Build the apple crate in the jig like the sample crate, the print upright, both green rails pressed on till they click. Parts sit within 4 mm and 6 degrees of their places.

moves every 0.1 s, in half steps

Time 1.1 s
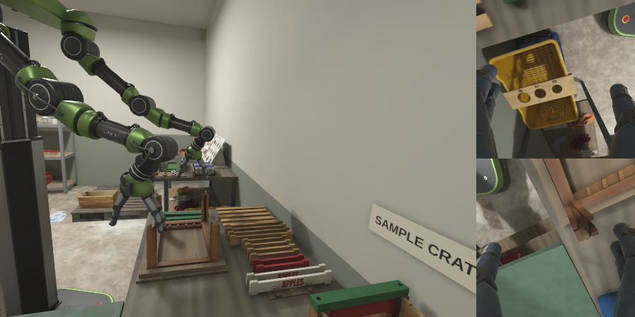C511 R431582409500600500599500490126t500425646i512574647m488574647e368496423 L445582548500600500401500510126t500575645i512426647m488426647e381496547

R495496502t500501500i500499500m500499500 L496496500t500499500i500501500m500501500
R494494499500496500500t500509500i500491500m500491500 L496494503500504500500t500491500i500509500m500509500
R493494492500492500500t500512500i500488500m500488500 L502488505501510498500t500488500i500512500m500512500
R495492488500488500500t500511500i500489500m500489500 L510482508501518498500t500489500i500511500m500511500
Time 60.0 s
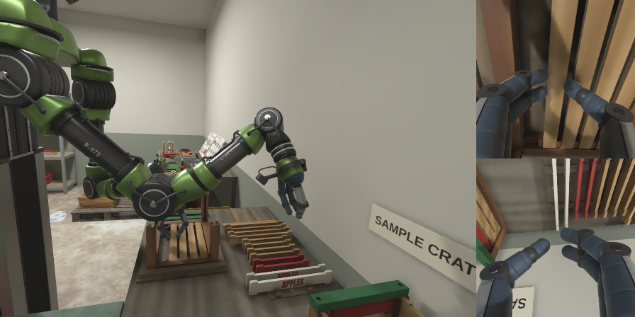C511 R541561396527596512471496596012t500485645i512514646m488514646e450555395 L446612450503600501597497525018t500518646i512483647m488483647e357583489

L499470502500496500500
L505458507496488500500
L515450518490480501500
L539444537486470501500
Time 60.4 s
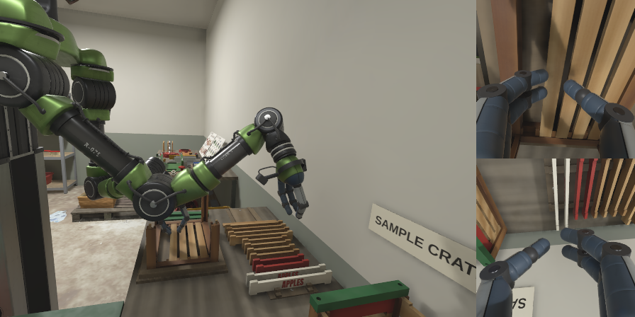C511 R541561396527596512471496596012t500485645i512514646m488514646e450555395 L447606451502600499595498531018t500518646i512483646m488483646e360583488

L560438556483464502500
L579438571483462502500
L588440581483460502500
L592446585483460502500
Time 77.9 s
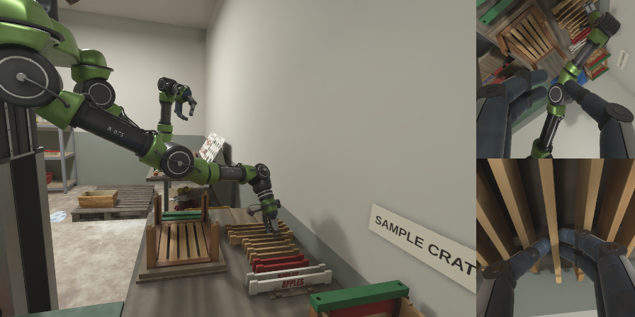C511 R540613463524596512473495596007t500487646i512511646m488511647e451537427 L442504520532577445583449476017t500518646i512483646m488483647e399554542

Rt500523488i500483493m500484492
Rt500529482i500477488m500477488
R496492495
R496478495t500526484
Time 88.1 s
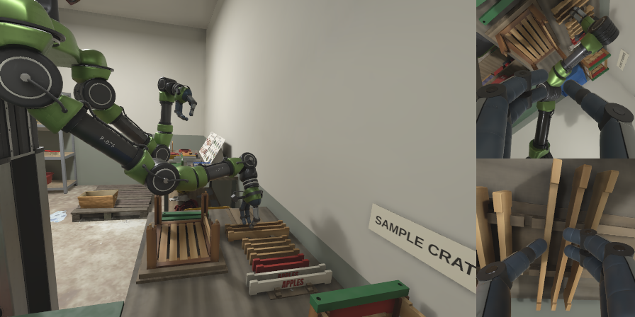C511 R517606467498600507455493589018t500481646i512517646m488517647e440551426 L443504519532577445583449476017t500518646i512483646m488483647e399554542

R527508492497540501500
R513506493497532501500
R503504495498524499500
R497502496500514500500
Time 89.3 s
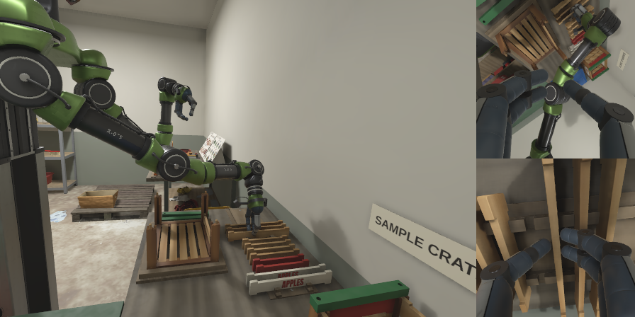C511 R520612466499600505475495597008t500487644i512513645m488513646e447540430 L443504519532577445583449476017t500518646i512483646m488483647e399554542

hold
hold
hold
Rt500501500i500499500m500499500
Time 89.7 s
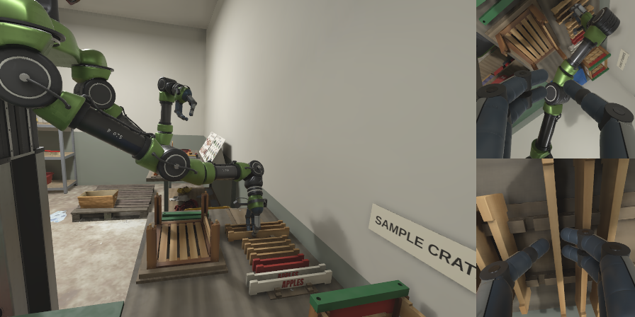C511 R520613466499600505475495597013t500484646i512514647m488514647e447540430 L443504519532577445583449476017t500518646i512483646m488483647e399554542

Rt500505500i500495500m500495500
hold
Rt500505500i500495500m500495500
Rt500501499i500499499m500499499
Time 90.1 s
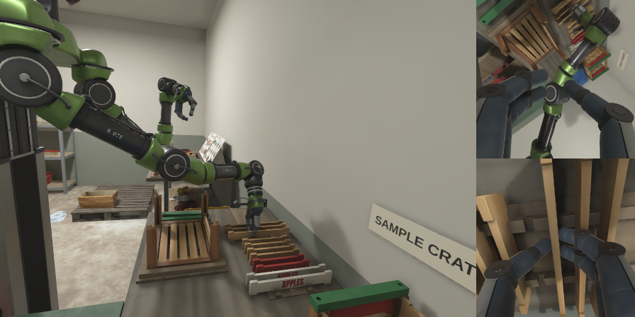C511 R520613466499600505475495597006t500488646i512511647m488511647e447540430 L443504519532577445583449476017t500518646i512483646m488483647e399554542

Rt500513494i500490496m500490496
Rt500523487i500482491m500482491
Rt500529482i500476488m500476488
hold
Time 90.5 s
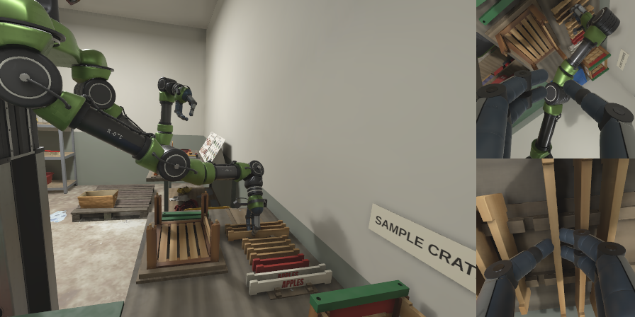C511 R520613466499600505475495597003t500490644i512510646m488510646e447540430 L443504519532577445583449476017t500518646i512483646m488483647e399554542

Ri500476488m500476488
Rt500526484i500476487m500476487
hold
hold
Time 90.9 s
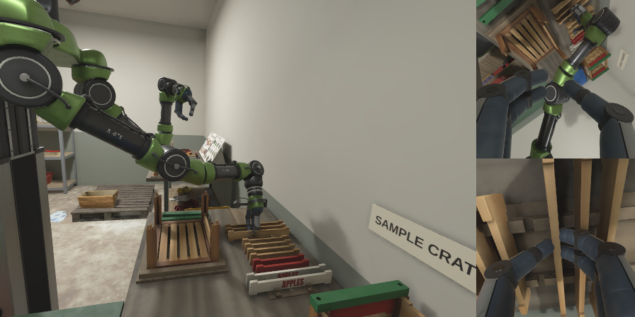C511 R520613466499600505475495597002t500491644i512510646m488510646e447540430 L443504519532577445583449476017t500518646i512483646m488483647e399554542

R497496496
R497488496e505484503 L497490496e503492499
R497474496e505470503 L497476496e503478499
R497456496e504454502 L497458496e503460499
R497442496e504446502 L497442496e505446503
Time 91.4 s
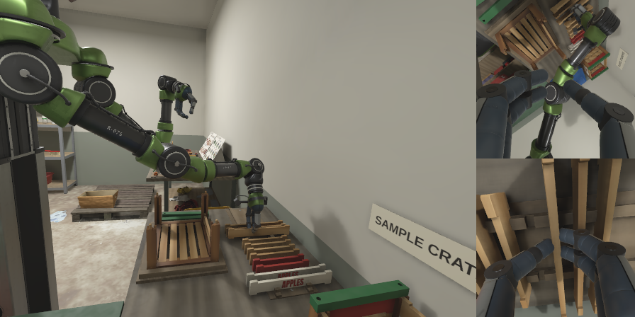C511 R521610466499600505475495597002t500491644i512510646m488510646e447537430 L443501519532577445583449476017t500518646i512483646m488483647e400551542

R496434495e502446501 L497434496e509438505
R495438497e502444501 L497438496e507440504
R496442498e504442502 L499444497e503446499
R496446498e504440502 L499446497e501448498
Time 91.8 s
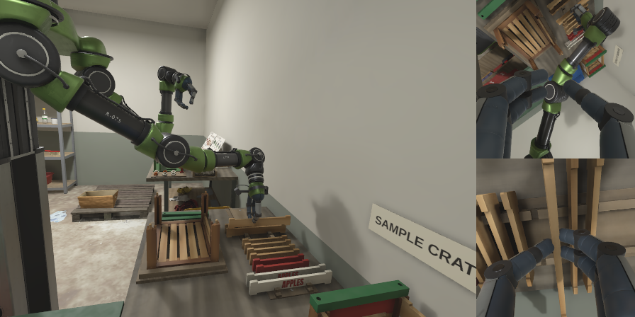C511 R520600466499600505475495597002t500491644i512510646m488510646e447529430 L443491519532577445583449476017t500518646i512483646m488483647e400541543

R497446496e505440503 L499448497e501450498
R497446496e504442502 L497446496e501450498
R497448496e505442503 L497450496e499452497
R497448496e505442503 L497448496e501450498
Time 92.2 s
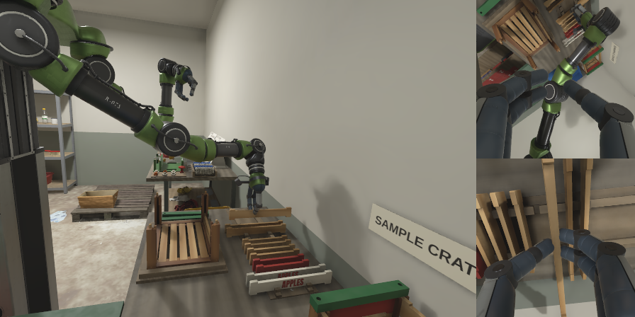C511 R520590466499600505475495597002t500491644i512510646m488510646e447520430 L443481519532577445583449476017t500518646i512483646m488483647e400532543

R497452496t500525485e505440503 L497452496e500454496
R497460496e507438504 L497460496e494460490
R497476496e507452504 L497476496e494476490
hold
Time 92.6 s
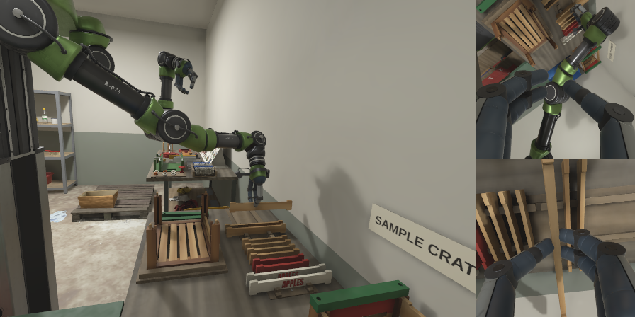C511 R521583466499600505475495597002t500491644i512510646m488510646e447511430 L443475519532577445583449476017t500518646i512483646m488483647e400525542

hold
hold
R489496496499494502500
R479500493498486504500
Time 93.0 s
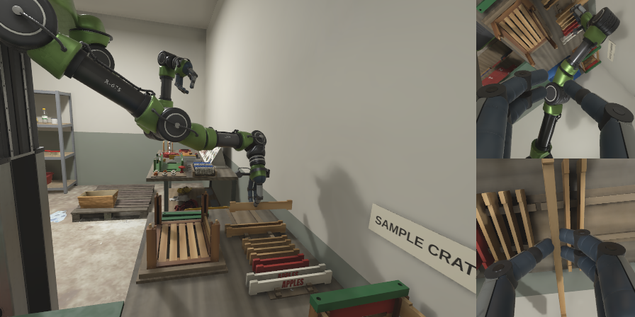C511 R520583466498600505474495596002t500491644i512510646m488510646e447511430 L443474520532577445583449476017t500518646i512483646m488483647e399525542

R462502486499476506500
R449502481499468506500
R434500475500460504500
R421496470501454503500
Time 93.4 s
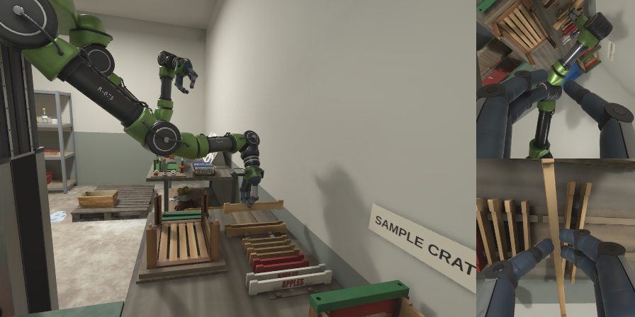C511 R513584464495600503458495590002t500491644i512510646m488510646e439523425 L443474519532577445583449476017t500518646i512483646m488483647e399524542

R410492464504452502500
R404486458504452500500
R401482457505452498500
R399478456505452498500
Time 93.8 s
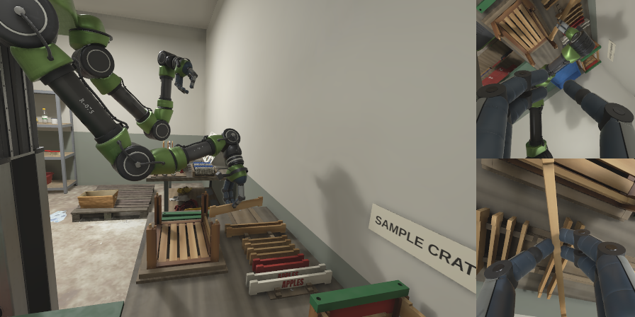C511 R497582457493600504434493574002t500491644i512510646m488510646e422539414 L443474519532577445583449476017t500518646i512483646m488483647e399524542

R396476456505452498500
R393476457505452498500
R392478456504452497500
R390478455504452497500
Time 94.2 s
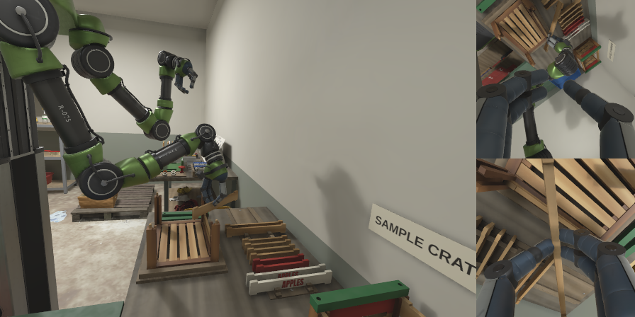C511 R479578450494600505415492552002t500491644i512510646m488510646e405549402 L443474519532577445583449476017t500518646i512483646m488483647e399524542

R389478457503452499500
R388480459504452500500
R390482464504452502500
R390486467502452501500t500525486m500475486
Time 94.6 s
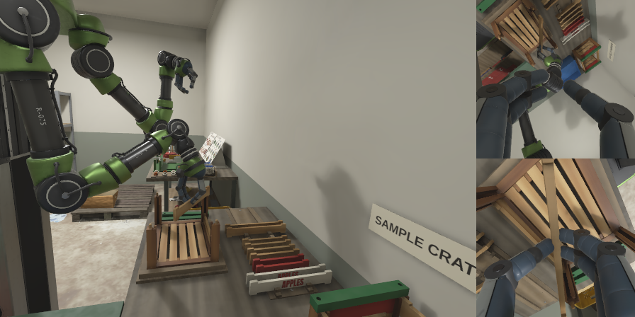C511 R462575443493600505405492529002t500491644i512510646m488510646e390553389 L443474519532577445583449476017t500518646i512483646m488483647e399524542

R396490472502454501500
R401496477502456501500
R412500481501460503500
R425500483501464503500
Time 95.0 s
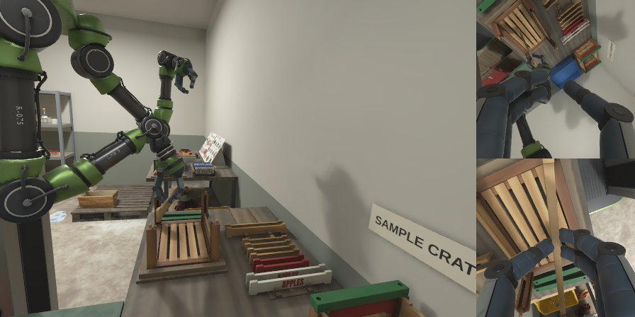C511 R444574439492600504400492501002t500491644i512510646m488510646e378553377 L443474519532577445583449476017t500518646i512483646m488483647e400525542

R440502485501468503500
R454502488502470501500
R471504491500474500500
R487502495500478500500i500475486
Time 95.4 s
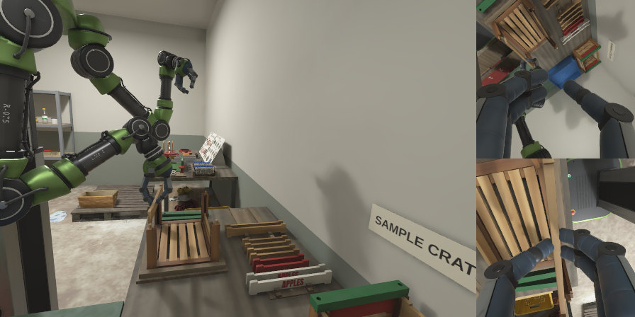C511 R434574436491600502402491480002t500491644i512510646m488510646e373551369 L443474519532577445583449476017t500518646i512483646m488483647e400524542

R495502497500486500500
hold
hold
hold
hold
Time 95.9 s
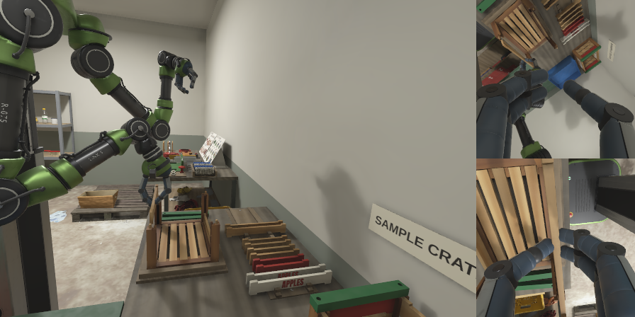C511 R433575436491600501404491474002t500490644i512510646m488510646e372551369 L443474519532577445583449476017t500518646i512483646m488483647e400524542

R501500498499500502500
R503504499
R503508499501500503500
R501512498
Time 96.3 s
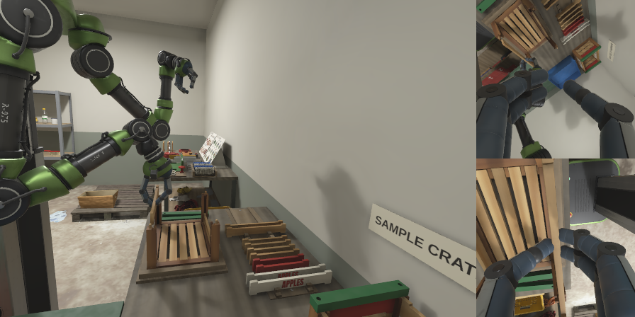C511 R434576436490599501404490474002t500490644i512510646m488510646e372551369 L443474519532577445583449476017t500518646i512483646m488483647e400524542

R497516496504502502500
R497518496506502501500
R498514495
R499508493502500501500
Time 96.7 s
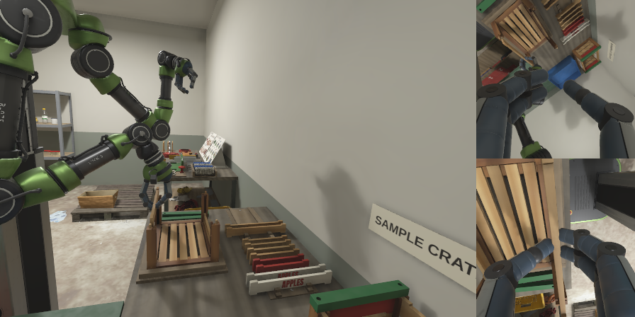C511 R434578436489599504404490475002t500490644i512510646m488510646e371551368 L443474519532577445583449476017t500518646i512483646m488483647e400524542

R498506495498500499500t500524487
R499506497494500499500
R498508499494500499500
R498506499492500498500
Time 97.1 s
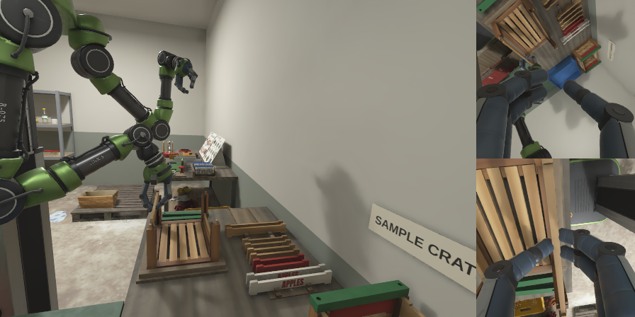C511 R434580436489599500404490475002t500490644i512510646m488510646e371551368 L443474520532577445583449476017t500518646i512483646m488483647e400524542

hold
hold
R499500497
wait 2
R499512497
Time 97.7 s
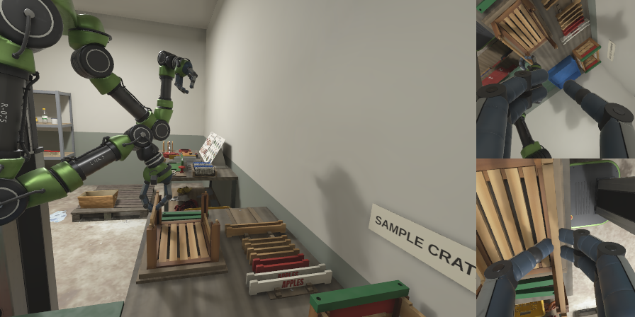C511 R434580436490599499404490475002t500490644i512510646m488510646e372551368 L443474519532577445583449476017t500518646i512483646m488483647e400524542

R499526497
R497552496
R497574496
R497592496
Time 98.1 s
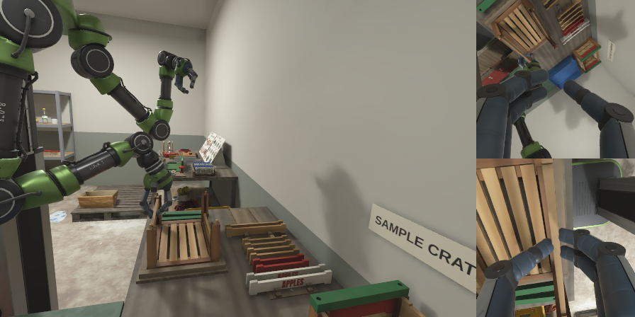C511 R434588436490599499404490475002t500490644i512510646m488510646e370551367 L443474519532577445583449476017t500518646i512483646m488483647e400524542

R498598495
R497588496503500499500
R497572496
R497550496
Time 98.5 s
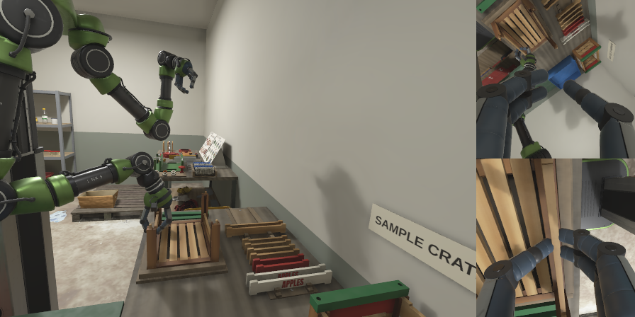C511 R434603436490599499404490475002t500490644i512510646m488510646e369550365 L443474519532577445583449476017t500518646i512483646m488483647e400524542

R499532497
R499518497
hold
hold
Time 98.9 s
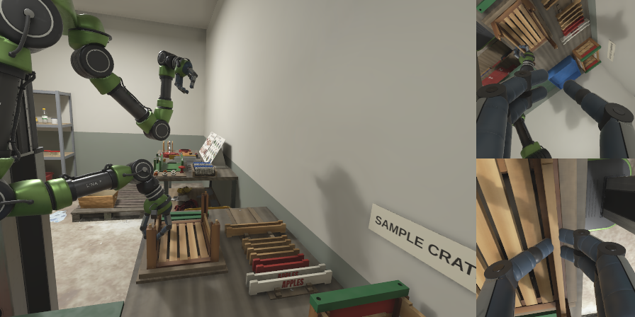C511 R434607436490599499404490475002t500490644i512510646m488510646e369550364 L443474519532577445583449476017t500518646i512483646m488483647e400524542

hold
Rt500513494i500487494m500486494
Rt500501500i500499500m500499500
Rt500499500i500501500m500501500
Rt500497500i500503500m500503500
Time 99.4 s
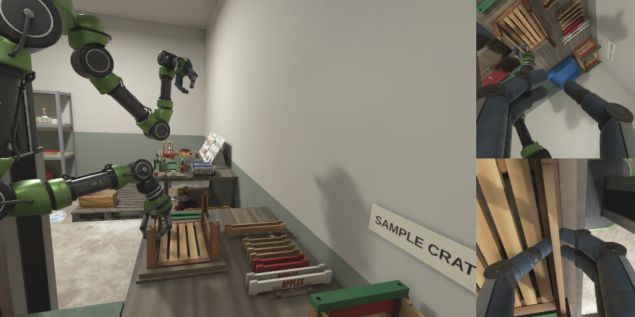C511 R434607436490599499404490475005t500489645i512511646m488511647e369550364 L443474519532577445583449476017t500518646i512483646m488483647e400525542

Rt500497500i500503500m500503500
Rt500496500i500504500m500504500
hold
Rt500497500i500503500m500503500
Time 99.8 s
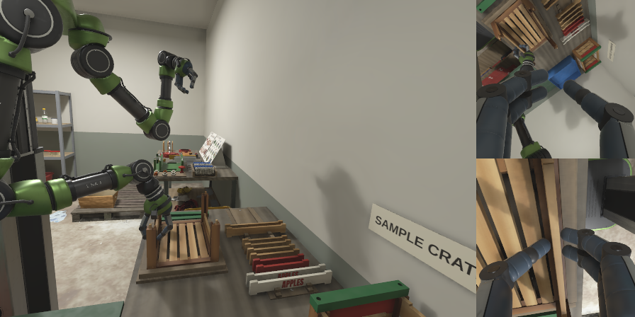C511 R434607436490599499404490475012t500485645i512514646m488514647e369550364 L443474519532577445583449476017t500518646i512483646m488483647e400524542

hold
Rt500498501
Ri500501500
R496498498
R496490498
R496478498500502500500
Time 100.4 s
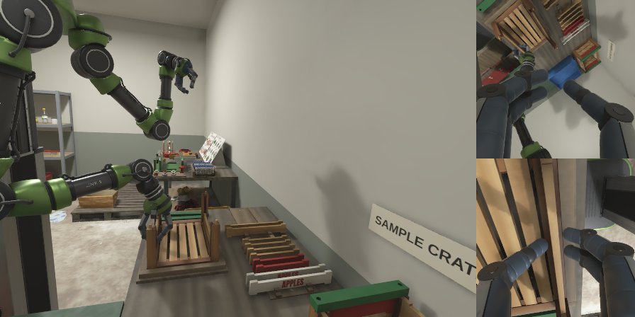C511 R434607436490599499404490475018t500482646i512517646m488517647e368550364 L443474519532577445583449476017t500518646i512483646m488483647e400524542

R501466498500508500500
R507458495500516500500
R524450490500526500500
R545444481498536499500
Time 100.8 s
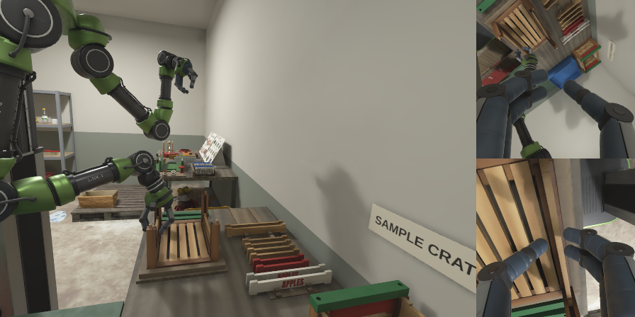C511 R435600436490599500402490483018t500482646i512517646m488517647e369550366 L443474519532577445583449476017t500518646i512483646m488483647e400524542

R570438472499542497500
R587436466497544496500
R599436461497544496500
R605438460497544496500
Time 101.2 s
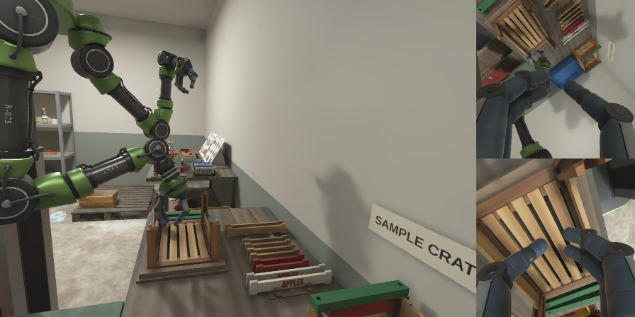C511 R451588430492600502401492512018t500482646i512517646m488517647e374552375 L443474519532577445583449476017t500518646i512483646m488483647e400524542

R608440457497544496500
R610442458499544497500
R613444457499544497500
R615448456499544497500
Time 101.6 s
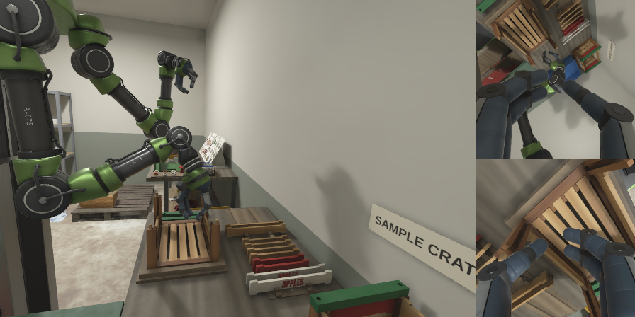C511 R471579423494600504407493537018t500482646i512517646m488517647e387553385 L443474519532577445583449476017t500518646i512483646m488483647e400524542

R617460457499544497500
R620476457499546497500
R621500459498546499500
R620522461498544499500
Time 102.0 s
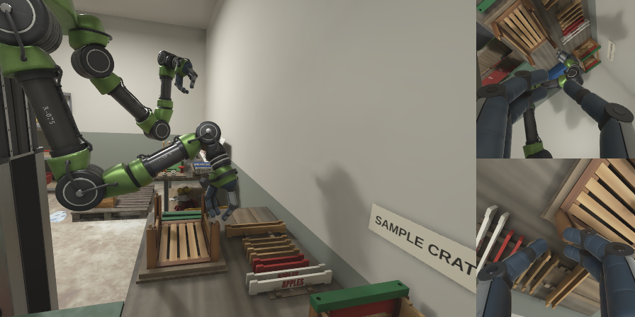C511 R493576417495600505421493561018t500482646i512517646m488517647e404550393 L443474519532577445583449476017t500518646i512483646m488483647e399524542

R616542464498544499500
R611556465496542498500
R608566466496542498500
R604572468498540499500
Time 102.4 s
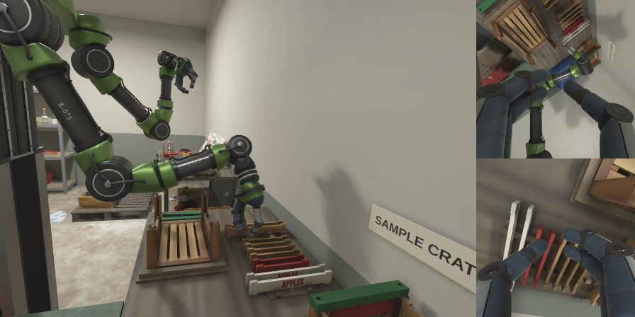C511 R512585411496600504439494579018t500482646i512517646m488517647e421545396 L443474519532577445583449476017t500518646i512483646m488483647e399524542

R600576468499540497500
R596578471499542497500
R581578474499540497500
R561572481499536497500
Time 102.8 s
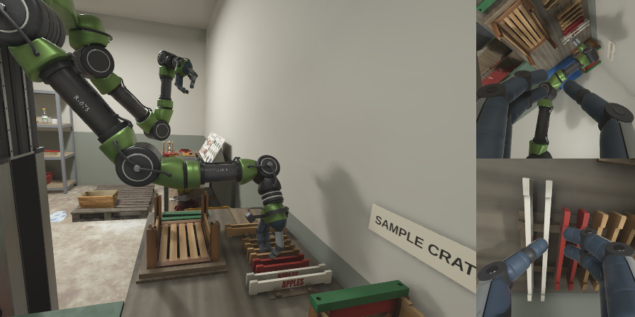C511 R529599407497600505460495592018t500482646i512517646m488517647e438535398 L443474519532577445583449476017t500518646i512483646m488483647e399524542

R536562488499530497500
R517548494498524499500
R504532497500518500500
hold
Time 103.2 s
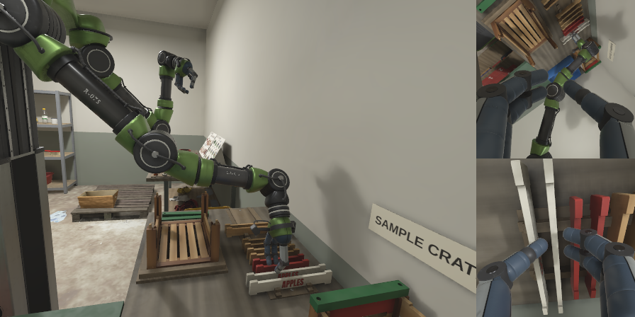C511 R533607406498600504474495596018t500482646i512517646m488517647e448526400 L443474519532577445583449476017t500518646i512483646m488483647e399524542

hold
hold
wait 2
R496514495t500502500i500498500m500498500
R496526495501500498500t500506498i500496499m500496499
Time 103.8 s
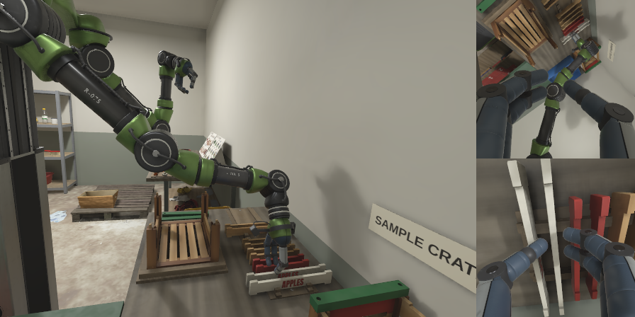C511 R533608406498600505474495597017t500482646i512517646m488517647e448525400 L443474519532577445583449476017t500518646i512483646m488483647e399524542

R496530495t500502500i500498500m500498500
R497522496t500507497i500495498m500494498
Rt500499501i500500501m500500501
Rt500498501
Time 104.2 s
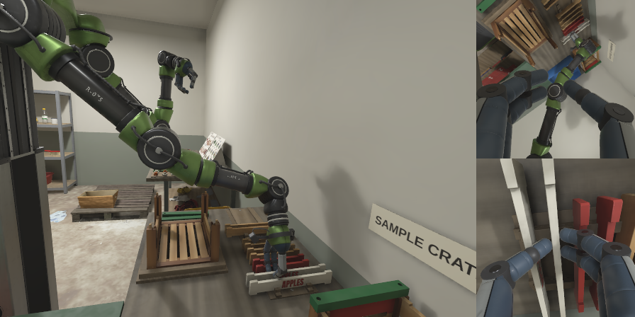C511 R532613405499600505474495597008t500488644i512513645m488512646e450524400 L443474519532577445583449476017t500518646i512483646m488483647e399524542

Ri500502501
Rm500501500
hold
hold
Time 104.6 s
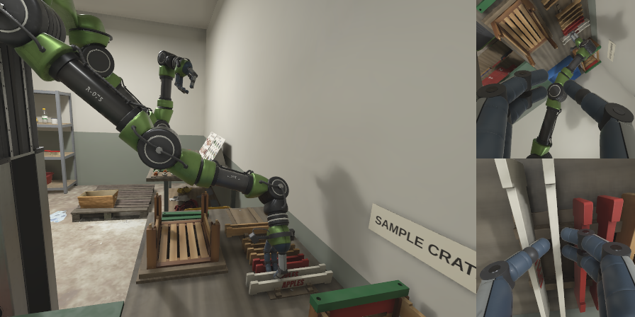C511 R533613405499600505474495597013t500485646i512515646m488514647e450524400 L443474519532577445583449476017t500518646i512483646m488483647e399524542

Rt500504500i500496500m500495500
Rt500505500i500495500
Rt500505500m500495500
Ri500495500
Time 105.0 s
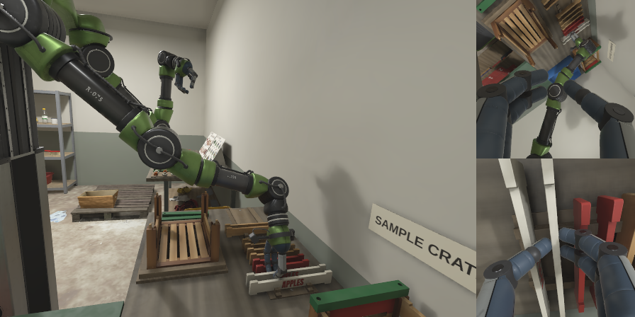C511 R533613405499600505474495597007t500488646i512512647m488511647e450524400 L443474519532577445583449476017t500518646i512483646m488483647e399524542

Rt500506497i500496498m500494497
Rt500518491i500487494m500486493
Rt500527483i500479489m500478488
Rt500529482i500477488m500476488
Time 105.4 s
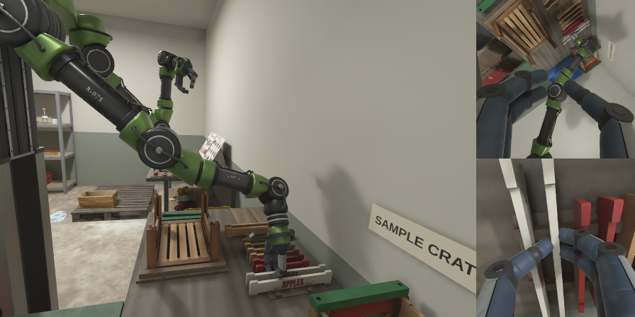C511 R532613405499600505474495597003t500490645i512510646m488510646e450524400 L443474519532577445583449476017t500518646i512483646m488483647e399524542

R496494498m500476488
R496482498t500527484
R496470498
R498458499499494497500m500476487
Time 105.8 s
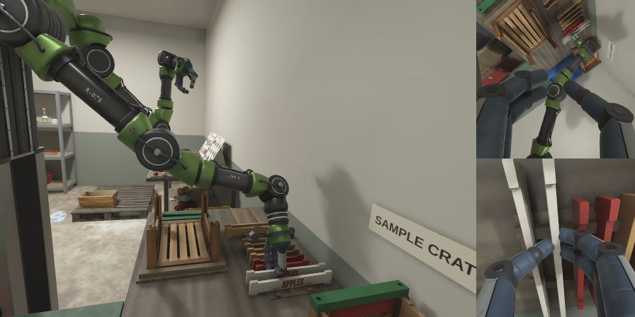C511 R532611405499600505474495597002t500491644i512510646m488510646e449525400 L443474519532577445583449476017t500518646i512483646m488483647e399524542

R496452500499486497500
R487442507500474496500
R478434515501466494500
R465432526501460494500
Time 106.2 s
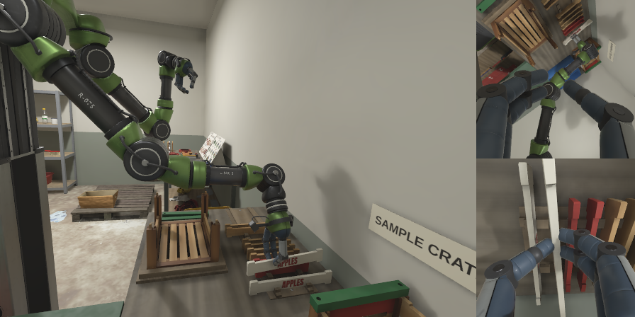C511 R531601406501600505462496593002t500491644i512510646m488510646e441532398 L443474519532577445583449476017t500518646i512483646m488483647e399524542

R456436535502456496500
R450442541500454500500
R447448546500454500500
R446452548499454502500
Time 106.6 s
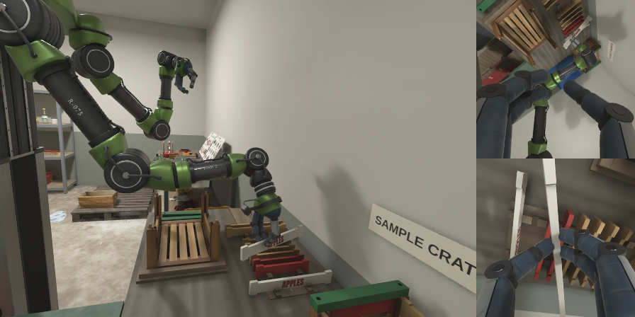C511 R524592412501600506442496581002t500491644i512510646m488510646e429540398 L443474519532577445583449476017t500518646i512483646m488483647e399524542

R446454548499454502500
R445456550499454502500
R445456550499454502500
R443458549499454502500
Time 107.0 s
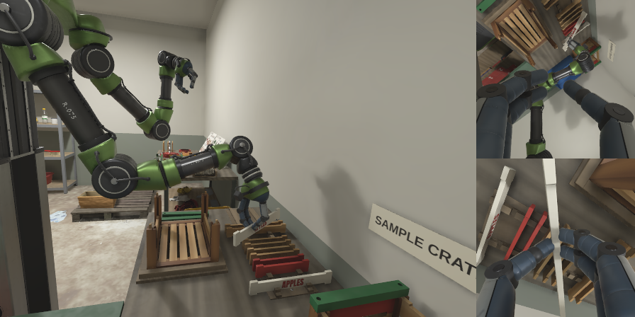C511 R514583422499600504420496559002t500491644i512510646m488510646e421544398 L443474519532577445583449476017t500518646i512483646m488483647e399524542

R443458549499454502500
R443460549499454502500
R442462550499454502500
R441462550500454504500
